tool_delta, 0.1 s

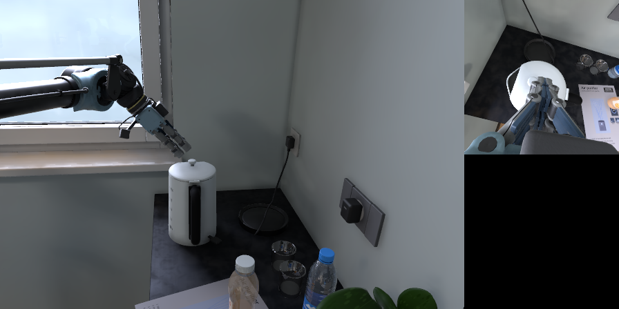R -130 378 925, 63 76 15, 23 0 -97, 0. Camera 671, 2 39 92, 100 -4 0

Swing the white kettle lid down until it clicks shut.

R484482519501500500500
